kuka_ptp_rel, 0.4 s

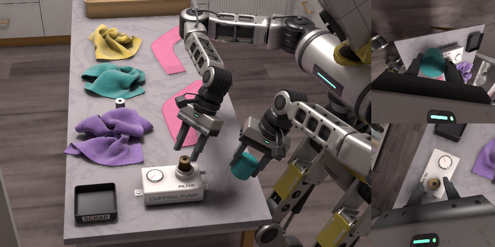R joints 90 39 -90 118 -117 76 64, 466 -81 951, 47 16 -87, 32 -95 0, 49. L joints 112 38 -100 129 -97 73 147, 383 71 997, 37 -17 -91, 72 -57 40, 51. Torso joints 378. Base. Camera 948 860 1902, -35 -69 -63, -90 43 2

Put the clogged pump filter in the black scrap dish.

R: PTP_REL {A1 -3.18, A2 -0.13, A3 -1.86, A4 -0.30, A5 -4.30, A6 -1.99, A7 0.97}
R: GRIP(44.4)
L: GRIP(40.8)
